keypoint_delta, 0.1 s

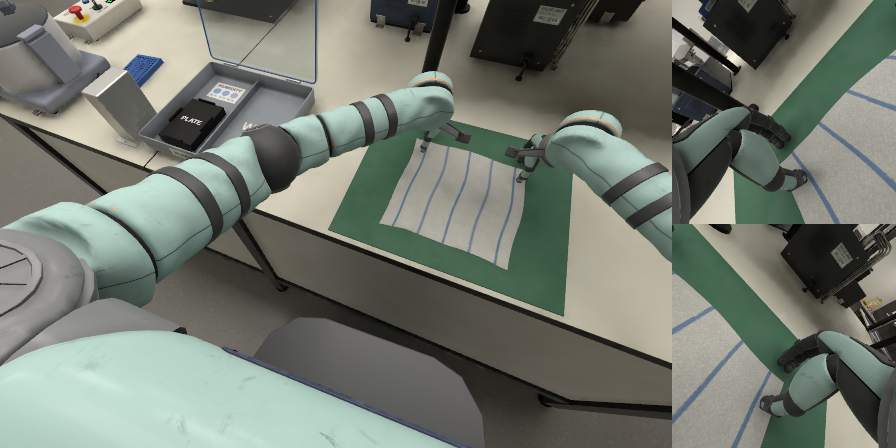R 388 514 415, 1 100 1, 41 -1 91, 41, tips 11 11 104, 18 65 105, 4 65 105. L 198 514 502, 0 100 1, -42 1 -91, 39, tips 11 -13 104, 18 -65 105, 4 -65 105. Base. Camera 1389, -3 88 48, 100 3 0

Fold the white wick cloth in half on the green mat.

R501507500502501505499500497t502503501i500500500m500501500 L499506502498501496502500504t501500500i500500500m500499500 B500500500
